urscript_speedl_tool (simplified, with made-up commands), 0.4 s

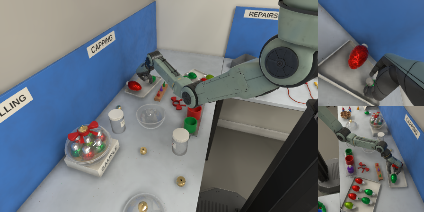R -86 670 1059, 23 92 32, -81 0 59, 22, tips 19 27 148, 20 85 150, 8 52 89, -14 48 80. Base. Camera 713, -1 64 77, 100 1 0

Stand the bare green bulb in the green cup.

speedl(in_tool([0.000, 0.001, 0.002, 0.00, 0.00, 0.00]), a=5)
rq_move(220)
set_thumb([0.000, 0.008, 0.000])
set_index([0.000, -0.012, 0.000])
set_middle([0.000, 0.000, 0.000])
set_ring([0.000, 0.000, 0.000])
set_base([0.000, 0.000, 0.000])
